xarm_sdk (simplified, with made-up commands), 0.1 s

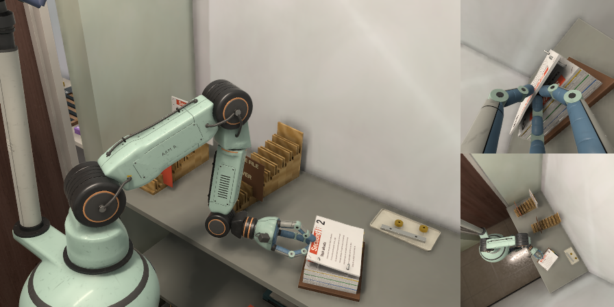R 365 -370 89, 37 -93 -7, -5 6 -100, 10, tips 0 -15 146, 10 6 145, -10 6 145. Base. Camera -505 -769 949, 67 52 -53, 61 -79 0
arm.set_servo_cartesian([365.3, -369.7, 89.0, -94.0, -1.4, -158.4])
arm.set_gripper_position(58)
arm.move_thumb(0.0, -14.5, 146.1)
arm.move_index(10.0, 6.3, 144.7)
arm.move_middle(-10.2, 6.5, 144.7)
base.move(0.0, 0.0, 0.0)

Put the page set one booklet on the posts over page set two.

arm.set_servo_cartesian([358.1, -348.4, 95.2, -94.1, -1.2, -158.6])
arm.set_gripper_position(78)
arm.move_thumb(0.0, -15.1, 146.1)
arm.move_index(12.0, 7.3, 145.7)
arm.move_middle(-11.3, 6.9, 145.2)
